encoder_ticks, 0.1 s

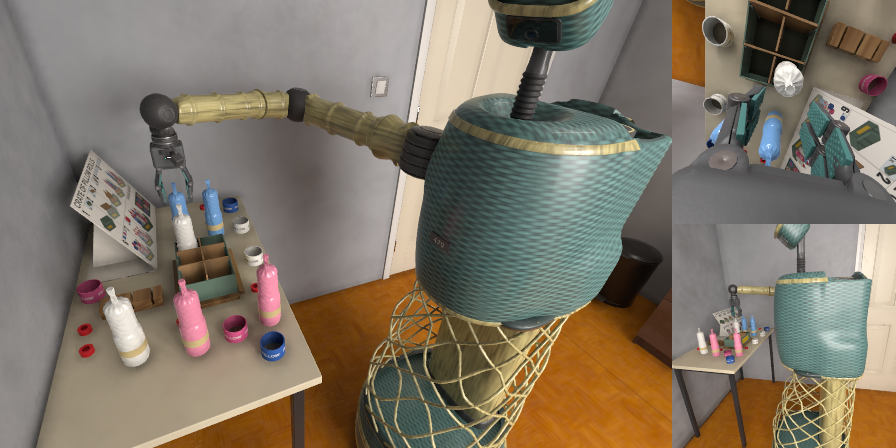R joints 99 76 88 99 93 96 -62, 683 -563 254, 1 0 -100, 100 -9 1, 58. Torso joints 619. Base. Camera 743 433 737, -44 -72 -54, -87 49 5
3177,2915,3046,3177,3109,3135,1347,58,619,0,0,2048

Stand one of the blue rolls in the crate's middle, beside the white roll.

3195,2929,3042,3132,3108,3156,1289,70,619,0,0,2048
